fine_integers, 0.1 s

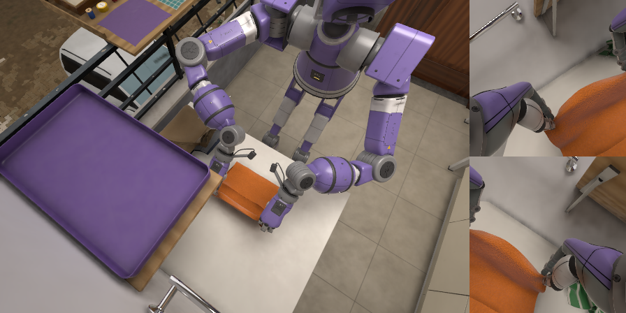R 603 -93 892, 21 3 -98, 98 -2 20, 0, tips 13 41 124, 21 55 127, 4 48 124, -13 47 121. L 604 108 892, 20 -4 -98, -98 1 -20, 0, tips 15 -38 126, 20 -52 126, 4 -53 127, -13 -47 122. Base. Camera 761 106 1739, -33 -23 -92, -55 83 -1
60278,-9263,89205,21401,21125,2540,0,1261,4063,12406,2114,5506,12673,372,4801,12358,-1269,4678,12146,60356,10775,89167,-21167,21459,-2537,0,1483,-3808,12572,1979,-5237,12581,394,-5303,12690,-1254,-4736,12188,0,0,0

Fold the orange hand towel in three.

58317,-9239,89730,21038,20783,3192,0,1672,5771,11752,2013,4141,12092,394,4705,12300,-1268,4744,12145,58396,10799,89691,-20787,21102,-3149,0,1726,-6138,11706,1954,-4042,12097,469,-4485,12290,-1253,-4754,12186,0,4,3
